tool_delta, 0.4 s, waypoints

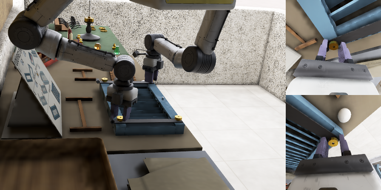R 88 551 1658, 0 100 0, 46 0 89, 33. L -28 545 1210, 0 100 1, 92 1 -38, 33. Base. Camera 1412, 3 36 93, 100 -9 0

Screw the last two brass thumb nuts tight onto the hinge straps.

R501500499500501464500 L500501500500500464500 B501500500
